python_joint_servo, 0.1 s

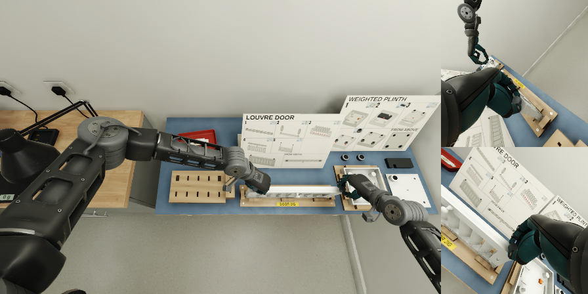R joints 5 64 -32 92 70 -30 -15, 483 -415 970, 1 -1 -100, 91 42 0, 13, tips 15 33 123, 23 62 125, 6 60 124, -10 43 56. L joints 64 20 -106 89 80 -31 -25, 394 -78 971, 0 0 -100, 4 100 0, 12, tips 15 -32 124, 24 -61 125, 5 -58 124, -10 -44 55. Torso joints 593. Base. Head 16 67. Camera 216 16 1733, 38 10 -92, 27 -96 0
right.servo_j([0.088, 1.124, -0.558, 1.604, 1.226, -0.532, -0.257])
right.gripper.move(0.013)
right.move_thumb(0.015, 0.033, 0.123)
right.move_index(0.023, 0.062, 0.125)
right.move_middle(0.006, 0.060, 0.124)
right.move_ring(-0.010, 0.043, 0.056)
left.servo_j([1.116, 0.344, -1.851, 1.548, 1.390, -0.548, -0.438])
left.gripper.move(0.012)
left.move_thumb(0.015, -0.032, 0.124)
left.move_index(0.024, -0.061, 0.125)
left.move_middle(0.005, -0.058, 0.124)
left.move_ring(-0.010, -0.044, 0.055)
torso.move(0.593)
base.move(0.000, 0.000, 0.000)
head.move(0.272, 1.170)

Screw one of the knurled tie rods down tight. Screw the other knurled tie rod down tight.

right.servo_j([0.004, 1.086, -0.476, 1.680, 0.832, -0.576, 0.251])
right.gripper.move(0.000)
right.move_thumb(0.019, 0.057, 0.114)
right.move_index(0.022, 0.049, 0.120)
right.move_middle(0.006, 0.051, 0.120)
right.move_ring(-0.010, 0.042, 0.056)
left.servo_j([1.098, 0.304, -1.803, 1.451, 1.658, -0.673, -0.881])
left.gripper.move(0.000)
left.move_thumb(0.015, -0.050, 0.117)
left.move_index(0.022, -0.051, 0.121)
left.move_middle(0.006, -0.053, 0.122)
left.move_ring(-0.010, -0.043, 0.056)
